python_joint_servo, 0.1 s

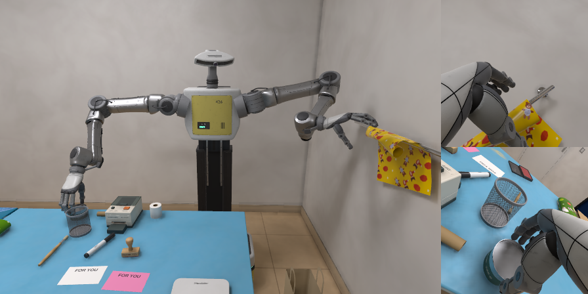R joints -3 91 -40 106 32 -18 59, 481 -589 55, 1 0 -100, 100 0 1, 74, tips 11 6 134, 25 96 135, 6 97 135, -11 90 131. L joints 87 106 -122 135 -5 -103 127, 499 610 395, 41 71 -58, -29 -50 -82, 104, tips 9 10 133, 25 -112 135, 7 -113 135, -11 -113 131. Torso joints 721. Camera 1478 88 635, -96 -3 -28, -3 100 0
right.servo_j([-0.060, 1.596, -0.695, 1.856, 0.562, -0.306, 1.037])
right.gripper.move(0.074)
right.move_thumb(0.011, 0.006, 0.134)
right.move_index(0.025, 0.096, 0.135)
right.move_middle(0.006, 0.097, 0.135)
right.move_ring(-0.011, 0.090, 0.131)
left.servo_j([1.525, 1.845, -2.128, 2.348, -0.092, -1.792, 2.223])
left.gripper.move(0.104)
left.move_thumb(0.009, 0.010, 0.133)
left.move_index(0.025, -0.112, 0.135)
left.move_middle(0.007, -0.113, 0.135)
left.move_ring(-0.011, -0.113, 0.131)
torso.move(0.721)

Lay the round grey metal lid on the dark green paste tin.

right.gripper.move(0.089)
right.move_thumb(0.010, -0.003, 0.134)
right.move_index(0.025, 0.105, 0.135)
right.move_middle(0.006, 0.106, 0.135)
right.move_ring(-0.011, 0.105, 0.131)
left.move_middle(0.006, -0.112, 0.135)
